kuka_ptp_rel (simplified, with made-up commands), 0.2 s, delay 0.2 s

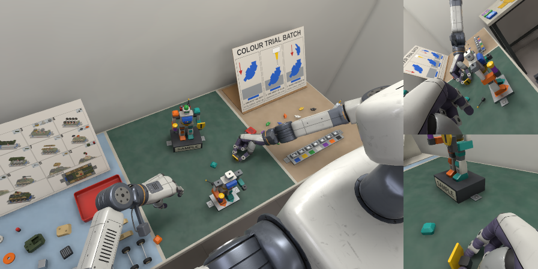R joints 57 50 -107 89 17 3 98, 488 -145 14, -16 60 -79, 96 27 0, 7, tips 16 30 124, 16 58 126, 7 45 63, -10 42 56, -22 42 51. L joints 7 61 -25 115 102 -59 -65, 383 203 153, 2 -26 -97, -9 96 -26, 25, tips 14 -19 124, 15 -75 125, 6 -43 74, -10 -40 66, -21 -39 59. Torso joints 804. Base. Camera 40 340 960, 51 -34 -79, -50 -87 5

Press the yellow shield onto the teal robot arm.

R: GRIP(29.1)
R: SET_thumb({thumb_x -1.0, thumb_y -2.6, thumb_z 0.0})
R: SET_index({index_x -0.3, index_y 1.7, index_z -0.4})
R: SET_middle({middle_x -1.0, middle_y -0.6, middle_z 2.2})
R: SET_ring({ring_x 0.0, ring_y -1.1, ring_z 3.6})
R: SET_little({little_x 0.9, little_y -0.9, little_z 2.3})
L: GRIP(25.3)
